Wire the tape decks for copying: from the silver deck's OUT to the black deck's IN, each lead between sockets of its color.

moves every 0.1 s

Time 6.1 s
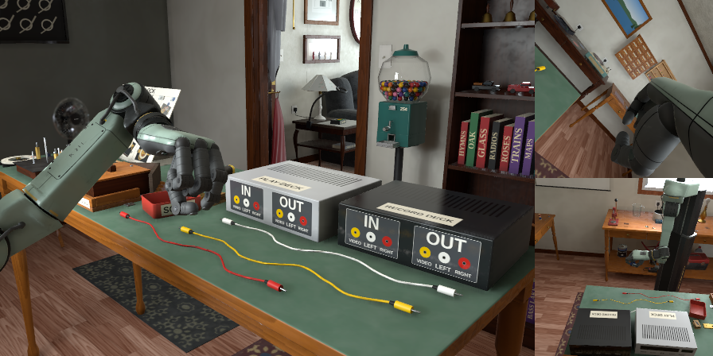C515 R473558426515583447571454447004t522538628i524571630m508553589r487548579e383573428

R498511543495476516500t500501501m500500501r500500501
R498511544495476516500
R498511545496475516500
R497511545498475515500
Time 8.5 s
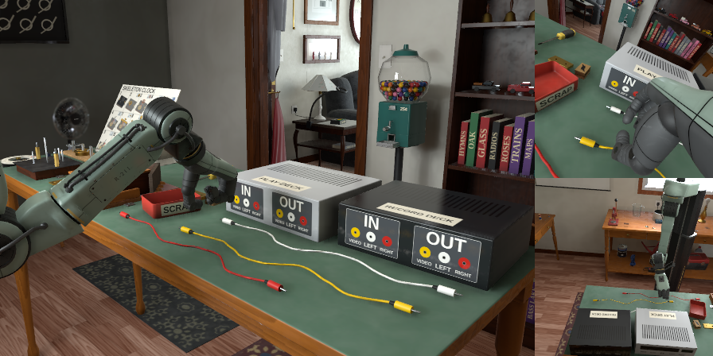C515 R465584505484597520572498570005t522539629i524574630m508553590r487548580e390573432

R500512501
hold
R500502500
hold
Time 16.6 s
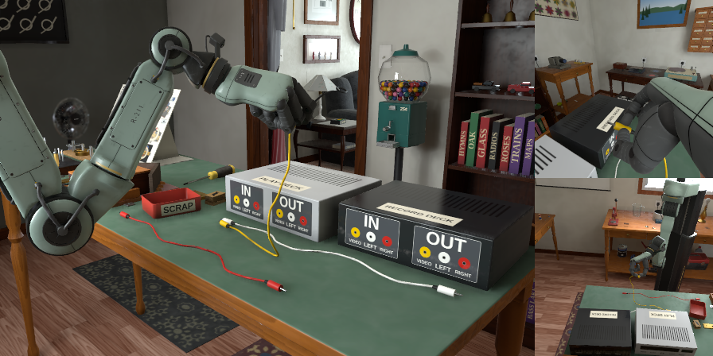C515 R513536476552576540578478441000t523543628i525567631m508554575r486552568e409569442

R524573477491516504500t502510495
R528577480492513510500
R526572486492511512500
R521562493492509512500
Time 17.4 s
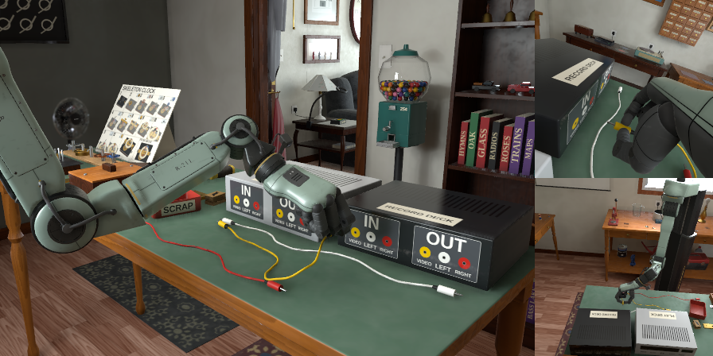C515 R531587468535593509565482426000t523543628i525567631m508554575r486552568e414567444

R505518505497500505500
R502510503
hold
hold
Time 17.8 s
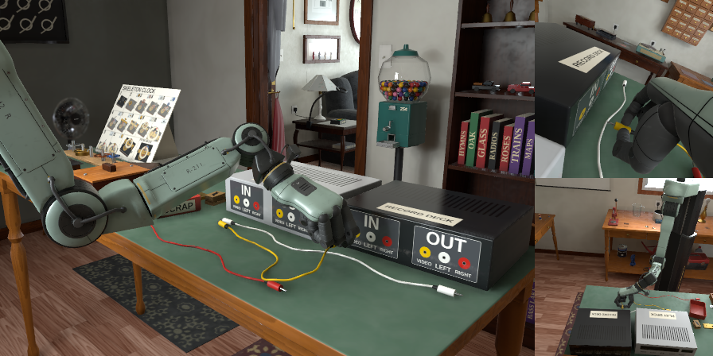C515 R532592469531595507566483427000t523543628i525567631m508554575r486552568e417566446

hold
R505501506499500501500
R510501512
R511501513498500501500
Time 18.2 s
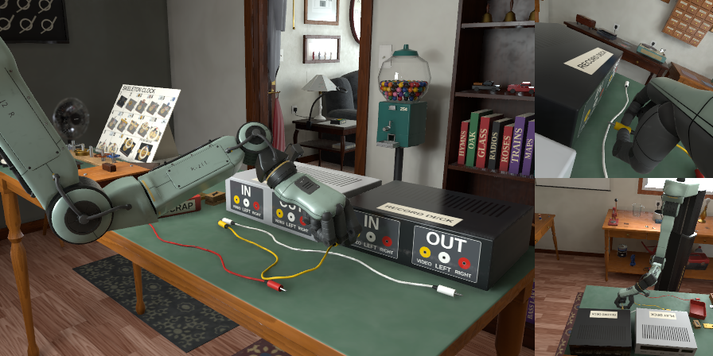C515 R534592472530595506566483427000t523543628i525567631m508554575r486552568e420565448

R509501511498500501500
R507500509499501501500
R505501506499501502500
R504500504
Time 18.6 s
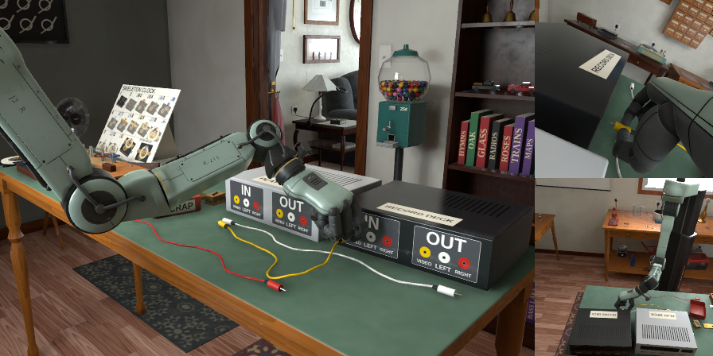C515 R537592475528596503566483427000t523543628i525567631m508554575r486552568e425562452

R503501503
R503501503
R503501503
R502501503
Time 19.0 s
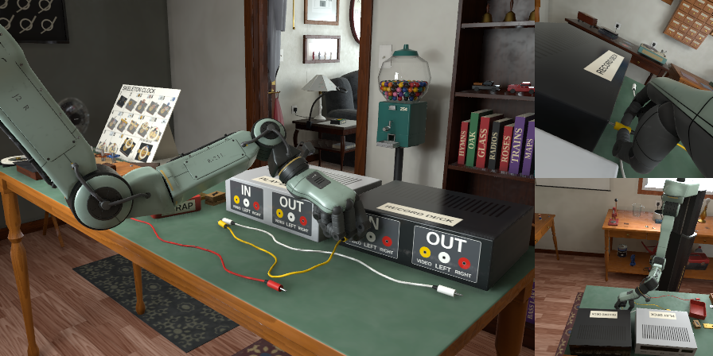C515 R538592477528596503566483427000t523543628i525567631m508554575r486552568e426561453

R502501503
hold
R501501501
hold
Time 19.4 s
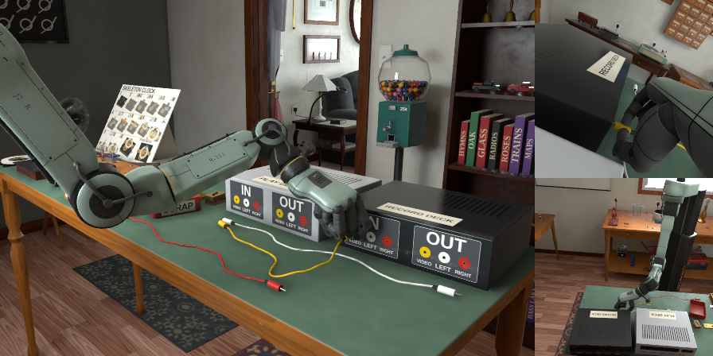C515 R539592478528596503566483427000t523543628i525567631m508554575r486552568e427560453

hold
hold
R501501501t503513494i502488493m500500501
R502501503t504521488i504481487r501499501
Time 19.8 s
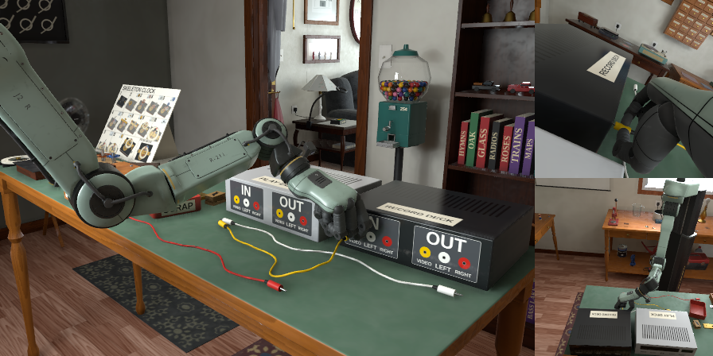C515 R539592478528596503566483427000t523543628i525567631m508554576r486552568e427560453

R504501505t505526484i505477483
R505500506
R506499507t505527483i506475482r500500499
R506500508
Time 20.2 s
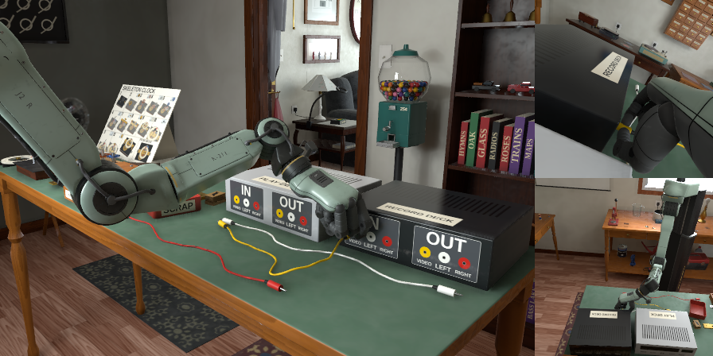C515 R540592479528596503566483427000t523544628i525567631m508554576r487551568e428559454

R507499509m500500499
R508499510
Rt505526484
R505501507
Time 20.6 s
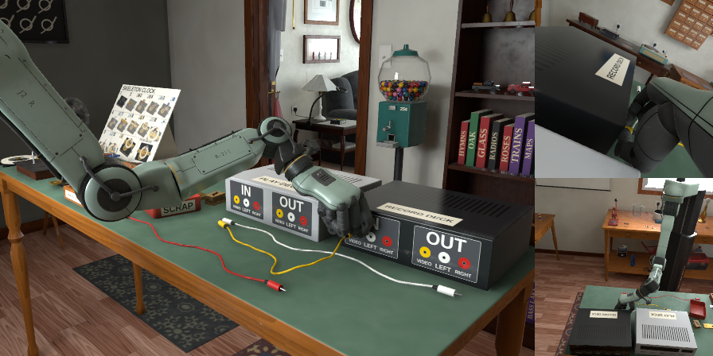C515 R541592481528596503566483427000t521544628i525567631m508554575r487551567e429558456

R501500503
R500501501
R499501500
R500501500
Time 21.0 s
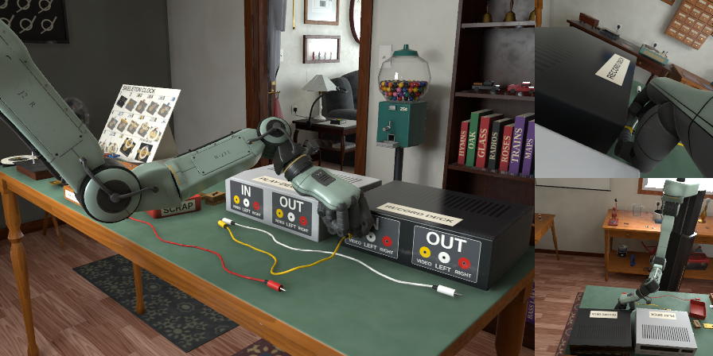C515 R541592481528596503566483427000t521545628i524567631m508554575r487551567e429559455

hold
hold
Rt503514493i503486492
Rt500501500i500499500
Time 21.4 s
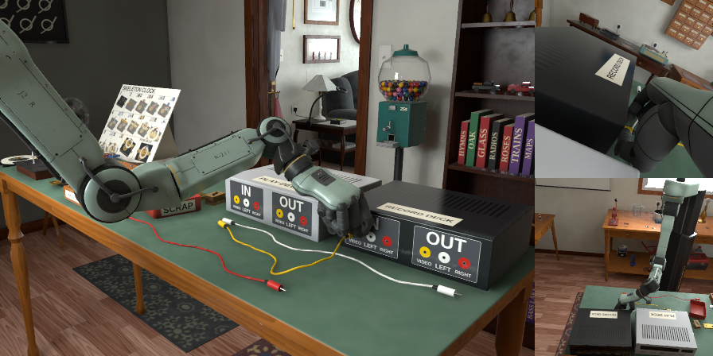C515 R541592481528596503566483427000t521544629i525567631m508554575r487551567e429559455

R500501501t500499500i500501500
hold
Rt500499499i500500499
Ri500500499
Rt500495500i499504500m500500501r500500501
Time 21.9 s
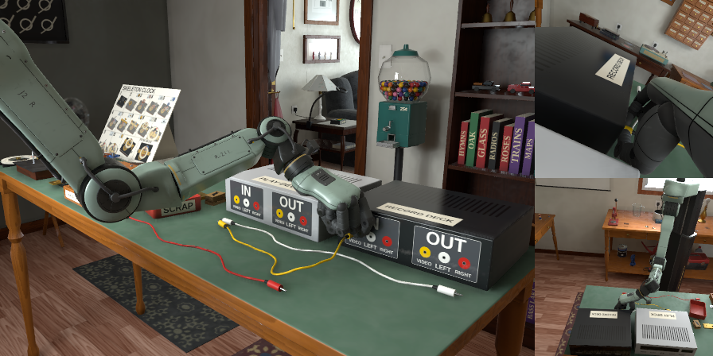C515 R541592481528596503566483427001t521542628i524570631m508554575r487551567e429559455

Rt501491501i499509499m500499506r500498506
Rt501493500m500498509r500499506
Rt501498500i499503499m500498509r500499506
Ri500499500m500500507r500499506
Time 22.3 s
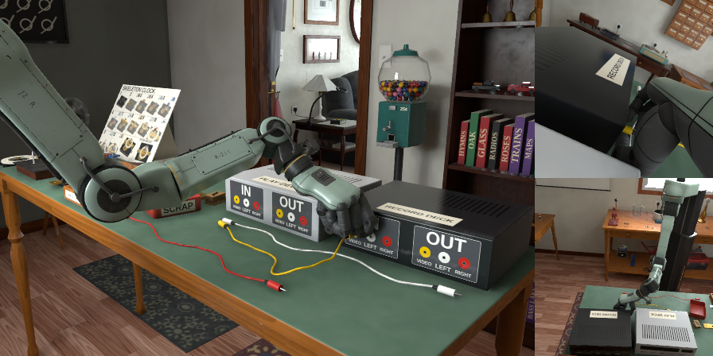C515 R541592481528596503566483427010t522535629i523578630m508552584r487550574e429559455

Rm500501505r500499506
R499498499r500499504
R497493498m500500502
R495488495
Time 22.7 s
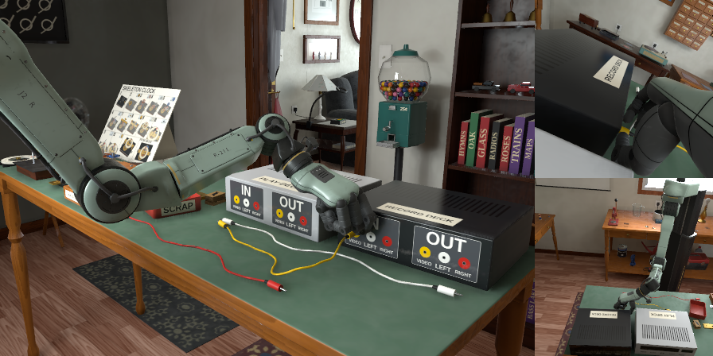C515 R540589480528596503566483427009t522536629i523576631m508552589r487548579e429559455

R494483491
R499480485500499501500
R508481476501498502500
R518487468503498502500
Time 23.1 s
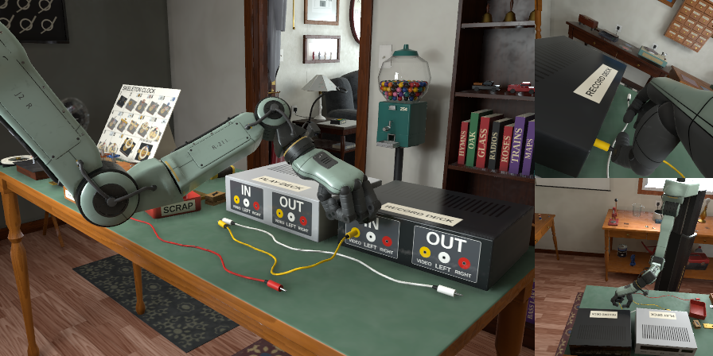C515 R542581472526596505568485428009t522536629i523576631m508552589r487548579e429559452

R526495462503497502500
R532500459503497502500
R535502457504497503500
R536502456504496503500
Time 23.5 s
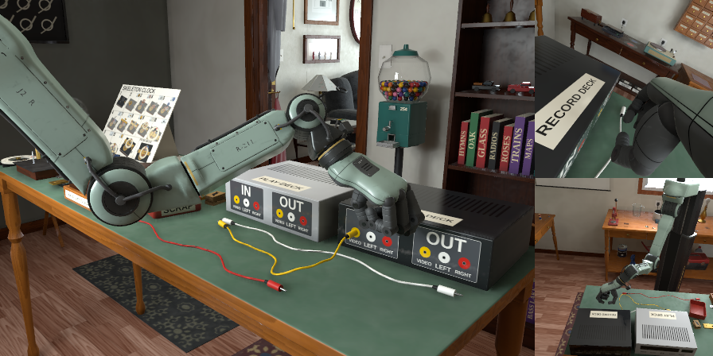C515 R556580453521597512572493431009t522536629i523576631m508552589r487548579e438556445

R535503457504496502500
R532505460504497502500
R528510465503498502500
R521516473502498501500
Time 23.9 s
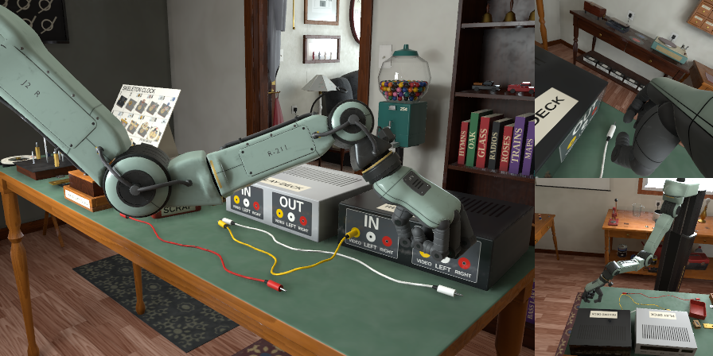C515 R569583437517597518575499434009t522536629i523576631m508552589r487548579e449549436

R513521483502499500500
R507522492
R503520498500500500500
R500514500
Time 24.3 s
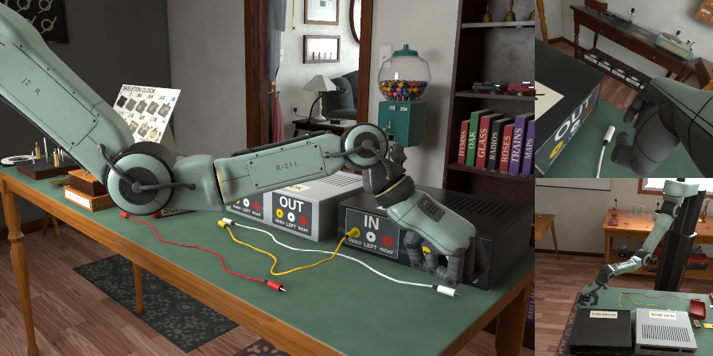C515 R572591433516597520576501435009t522536629i523576631m508552589r487548579e451548433

R500507500
hold
hold
hold
R503503505
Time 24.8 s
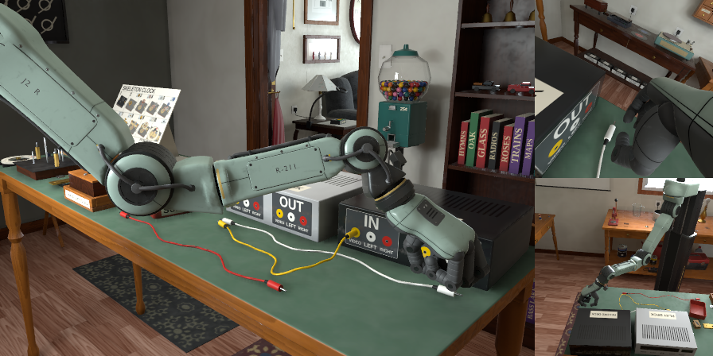C515 R572592433516597519576500435009t522536629i523576631m508552589r487548579e451548433

R508505510
R511507513500501499500
R511509513
R508512510
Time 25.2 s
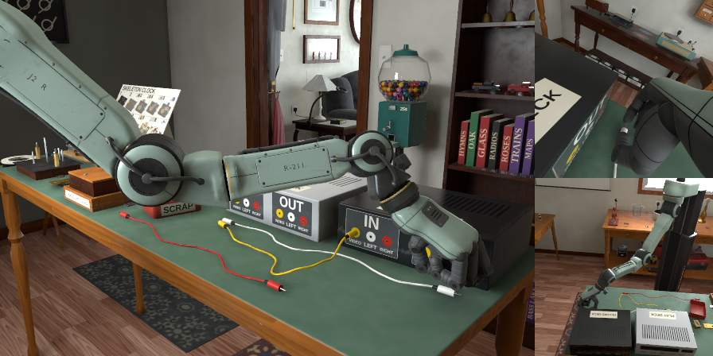C515 R576595438517597519575500434009t522536629i523576631m508552589r487548579e455544436

R505513506
R502512503
R501510501
R499505498
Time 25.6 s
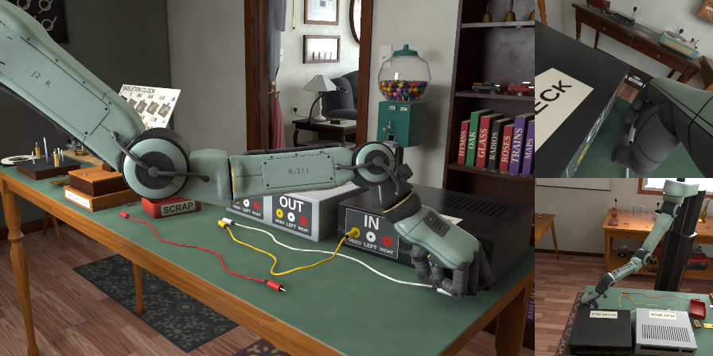C515 R577600440517597519575500434009t522536629i523576631m508552589r487548579e456543436

R496502495
R493501492
R491501490
R490501488
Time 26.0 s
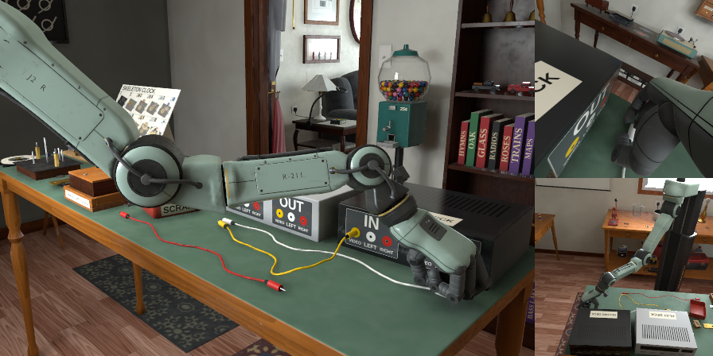C515 R575600437518597519575499434009t522536629i523576631m508552589r487548579e453546435

R490502489
R493501492
R495500494
R498495497
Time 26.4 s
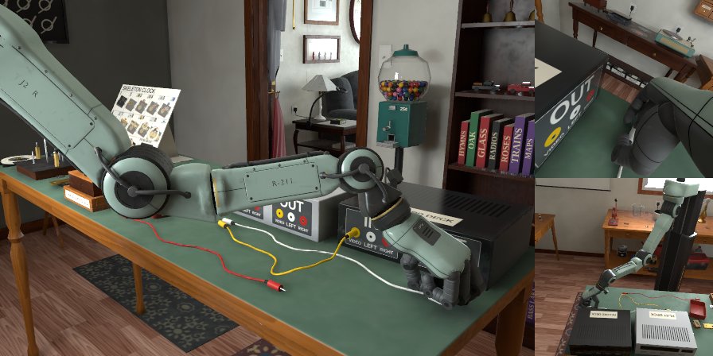C515 R571600433517597519575500434009t522536629i523576631m508552589r487548579e449549433

R499490500
R497488502498495500500
R495489502495489500500
R496494501492484499500
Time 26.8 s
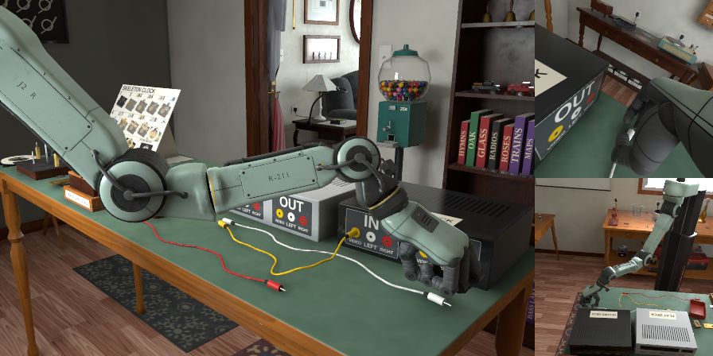C515 R570595433516597517580497441009t522536629i523576631m508552589r487548579e448550433

R498497500490480499500
R499499500490478499500
R499500500490477498500
R498501501490477499500
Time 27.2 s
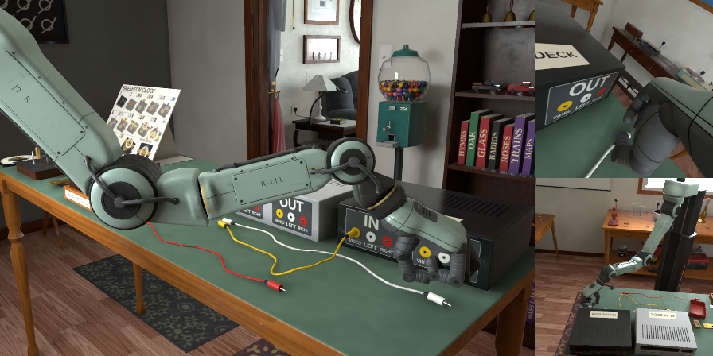C515 R569593433514599506595488471009t522536629i523576631m508552589r487548579e445553431

R499499501490477499500
R499499500489477498500
R498500500489478498500
R498501501490478499500
